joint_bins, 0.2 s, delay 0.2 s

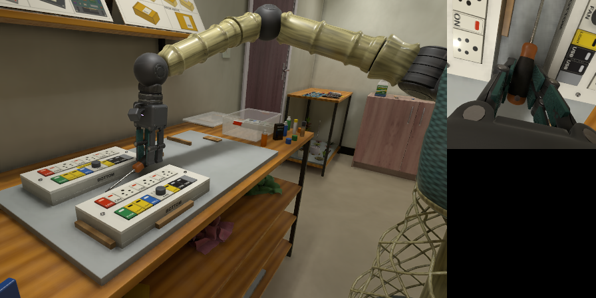R joints 113 45 50 87 110 65 -8, 851 -338 856, 6 5 -100, 65 -76 0, 29. Torso joints 564. Base. Camera 841 388 1138, -26 -91 -34, -97 25 5

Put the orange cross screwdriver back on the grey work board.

125 128 127 128 127 125 128 61 128 128 128 128
